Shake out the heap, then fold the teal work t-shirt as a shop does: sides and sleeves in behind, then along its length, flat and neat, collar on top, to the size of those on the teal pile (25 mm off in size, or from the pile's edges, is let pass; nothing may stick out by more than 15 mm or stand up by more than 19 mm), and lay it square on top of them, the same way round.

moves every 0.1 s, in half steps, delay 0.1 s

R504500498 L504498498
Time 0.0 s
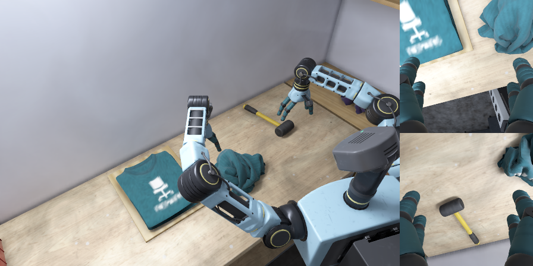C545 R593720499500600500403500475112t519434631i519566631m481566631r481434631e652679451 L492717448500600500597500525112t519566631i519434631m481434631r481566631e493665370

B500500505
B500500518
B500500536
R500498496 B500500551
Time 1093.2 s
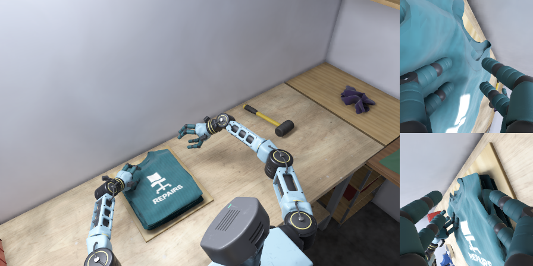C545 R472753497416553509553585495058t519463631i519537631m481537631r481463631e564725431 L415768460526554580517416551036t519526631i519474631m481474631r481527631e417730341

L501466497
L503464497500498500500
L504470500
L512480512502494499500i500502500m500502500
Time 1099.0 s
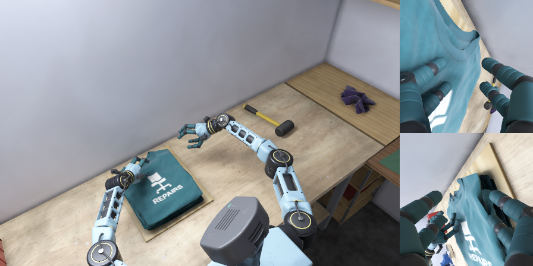C545 R472753497416553509553585495058t519463631i519537631m481537631r481463631e564725431 L425762465525554580515416552042t519526631i519468632m481472631r481527631e419725344

L520494462501512502500m500501500
L520498462500512500500
L514504474500510500500
L508514483
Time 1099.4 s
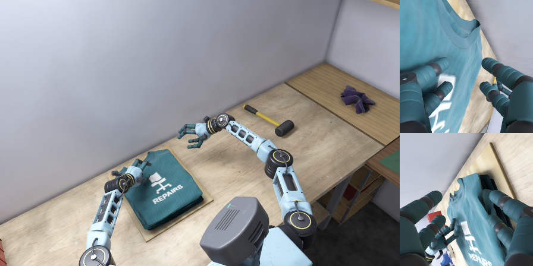C545 R472753497416553508553585495058t519463631i519537631m481537631r481463631e564725431 L427762459529554579519416550037t519526631i519473631m481473631r481527631e415724340

L504526494
L503532497
L501532497
L500526496
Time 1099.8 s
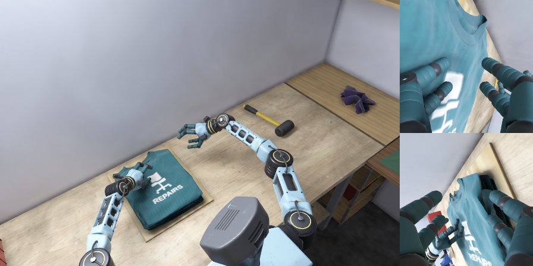C545 R472753497416553508553585495058t519463631i519537631m481537631r481463631e564725431 L428766459531554579520416550037t519526631i519473631m481473631r481527631e414726339

L500516496
hold
hold
Li500497501
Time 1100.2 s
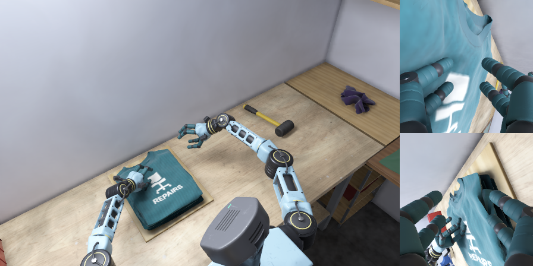C545 R472753497416553509553585495058t519463631i519537631m481537631r481463631e564725431 L428768458530554579520416550034t519526631i519476630m481475631r481527631e415728339

Li500496501
Li500495501
Li500494501m500498500
hold
Li500493502m500497501
hold
L504500498i500493501
L504494498i500493501m500497501
L502484499i500493501m500497500
L501470497i500493501
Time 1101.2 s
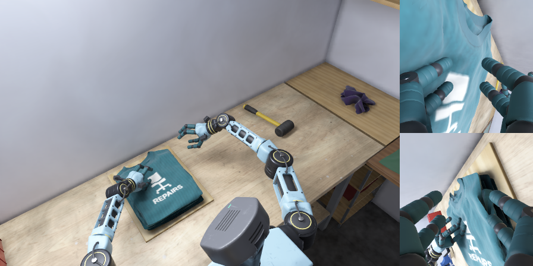C545 R472753497416553509553585495058t519463631i519537631m481537631r481463631e564725431 L428768458530554579520416550036t519526631i519474631m481474631r481527631e415728339

L502464495
L502464495500502500500m500501500
L504474485499504498500i500501500
L508486470499508498500i500504499
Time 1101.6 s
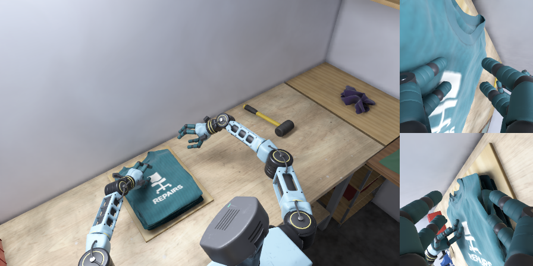C545 R472753497416553509553585495058t519463631i519537631m481537631r481463631e564725431 L428763458531554578520416550042t519526631i519468632m481471631r481527631e414725338

L512494459499512498500i500505499
L513498457500514500500
L512502464500512500500
L507510477
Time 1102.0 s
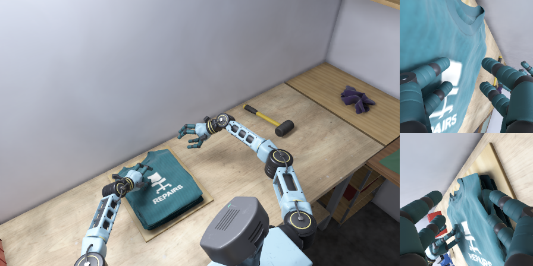C545 R472753497416553508553585495058t519463631i519537631m481537631r481463631e564725431 L430762453535554576522416549038t519526631i519472631m481473631r481527631e411725334

L506520489
L502530495
L501532497
L501530497
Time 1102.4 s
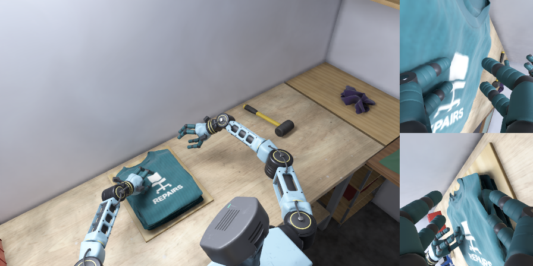C545 R472753497416553509553585495058t519463631i519537631m481537631r481463631e564725431 L431764451537554575524416549037t519526631i519473631m481473631r481527631e410727332

L501522497
hold
hold
hold
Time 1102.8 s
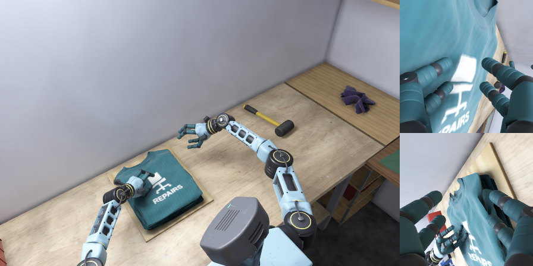C545 R472753497416553509553585495058t519463631i519537631m481537631r481463631e564725431 L430768451537554575524416548035t519526631i519475631m481474631r481527631e411729333

Li500497501m500499500
hold
Li500496501m500498500
hold
Li500495501
Lm500497500
L501502497
L501496497i500494501
L501488497
L501474497
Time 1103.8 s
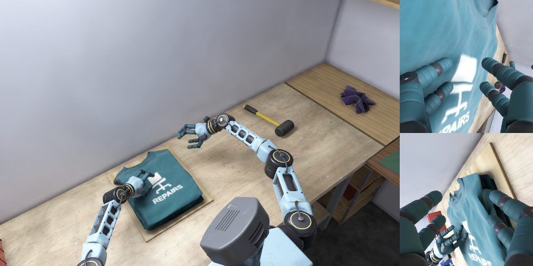C545 R472753497416553509553585495058t519463631i519537631m481537631r481463631e564725431 L430768451537554575524416549036t519526631i519474631m481474631r481527631e411729333

L501464497m500498501
L500462496m500499501
L493470490500502500500i500500499m500501500
L471482476500506500500i500503499
